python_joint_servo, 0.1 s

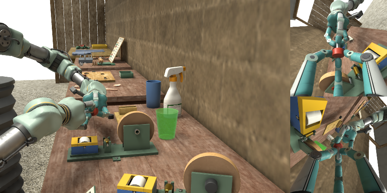R joints 41 13 -61 106 -116 44 129, 396 204 158, 0 98 -21, -19 20 96, 7, tips 0 -12 146, 9 6 146, -10 5 147. L joints -3 74 -27 111 -18 44 111, 400 252 144, 43 -90 -7, -81 -35 -47, 21, tips 0 22 146, 18 -14 146, -9 -6 142. Torso joints 429. Base. Camera 826 -623 420, -27 94 -23, 96 28 0
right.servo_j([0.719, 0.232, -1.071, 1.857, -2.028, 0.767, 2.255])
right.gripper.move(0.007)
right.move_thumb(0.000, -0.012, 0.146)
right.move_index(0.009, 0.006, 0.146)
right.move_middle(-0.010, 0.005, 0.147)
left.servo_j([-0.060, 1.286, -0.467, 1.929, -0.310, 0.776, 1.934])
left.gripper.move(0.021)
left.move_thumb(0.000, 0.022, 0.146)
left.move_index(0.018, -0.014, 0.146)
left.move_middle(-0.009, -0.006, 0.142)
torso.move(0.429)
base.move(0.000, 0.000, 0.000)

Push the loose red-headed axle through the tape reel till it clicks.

right.servo_j([0.718, 0.243, -1.068, 1.867, -2.021, 0.769, 2.252])
right.gripper.move(0.009)
right.move_thumb(0.000, -0.015, 0.146)
right.move_index(0.011, 0.007, 0.146)
right.move_middle(-0.011, 0.006, 0.147)
left.servo_j([-0.060, 1.287, -0.466, 1.928, -0.308, 0.778, 1.933])
left.gripper.move(0.006)
left.move_thumb(0.000, -0.002, 0.133)
left.move_index(-0.008, 0.009, 0.126)
left.move_middle(0.009, 0.005, 0.128)
